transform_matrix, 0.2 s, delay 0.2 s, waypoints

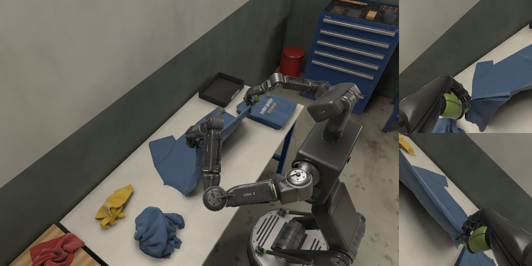R 501 -250 232, 8 2 -100, 96 28 9, 3, tips 16 41 122, 21 58 124, 4 60 125, -12 56 122, -28 58 109. L 524 225 327, 0 0 -100, -99 -10 0, 0, tips 15 -42 123, 21 -55 125, 4 -54 125, -12 -51 122, -28 -53 110. Base. Camera -40 863 1294, 45 -52 -73, -80 -60 -6
right matrix: -0.277 0.957 0.084 0.501 0.961 0.276 0.025 -0.250 0.001 0.087 -0.996 0.232; gripper: 0.003; thumb: 0.016 0.041 0.122; index: 0.021 0.058 0.124; middle: 0.004 0.060 0.125; ring: -0.012 0.056 0.122; little: -0.028 0.058 0.109
left matrix: 0.102 -0.995 0.001 0.524 -0.995 -0.102 -0.003 0.225 0.003 -0.001 -1.000 0.327; gripper: 0.000; thumb: 0.015 -0.042 0.123; index: 0.021 -0.055 0.125; middle: 0.004 -0.054 0.125; ring: -0.012 -0.051 0.122; little: -0.028 -0.053 0.110
base: 0.000 0.000 0.000

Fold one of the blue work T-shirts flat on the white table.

right matrix: -0.274 0.958 0.082 0.505 0.962 0.273 0.022 -0.249 -0.001 0.085 -0.996 0.240; gripper: 0.000; thumb: 0.016 0.044 0.121; index: 0.021 0.056 0.124; middle: 0.004 0.059 0.124; ring: -0.013 0.056 0.122; little: -0.027 0.058 0.109
left matrix: 0.101 -0.995 0.003 0.528 -0.995 -0.101 -0.001 0.225 0.001 -0.003 -1.000 0.333; thumb: 0.016 -0.048 0.121; index: 0.020 -0.050 0.123; middle: 0.004 -0.053 0.124; little: -0.027 -0.053 0.109
base: 0.001 0.000 0.000
